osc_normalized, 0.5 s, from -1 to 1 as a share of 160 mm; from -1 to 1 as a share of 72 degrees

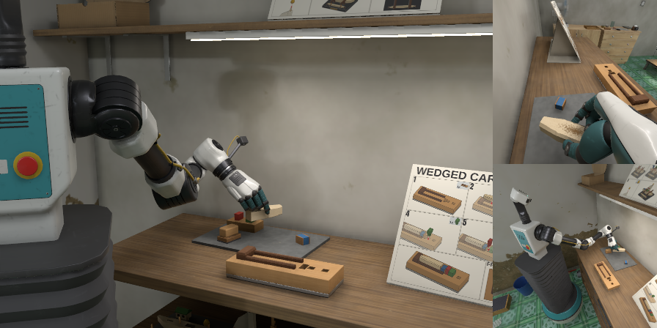R 462 -568 897, 17 -48 -86, -94 -33 0, 15, tips 15 25 124, 15 67 125, 7 44 65, -10 40 58, -21 40 53. Base. Camera -1114 -220 1374, 96 -18 -21, -19 -98 -2

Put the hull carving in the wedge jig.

[0.001, 0.004, 0.208, 0.000, 0.000, 0.000, 0.98, 0.000, 0.000, 0.000, 0.000, 0.000, 0.000, 0.000, 0.007, -0.013, -0.001, 0.008, -0.004, -0.002, 0.004, -0.007, 0.000, 0.000, 0.000]
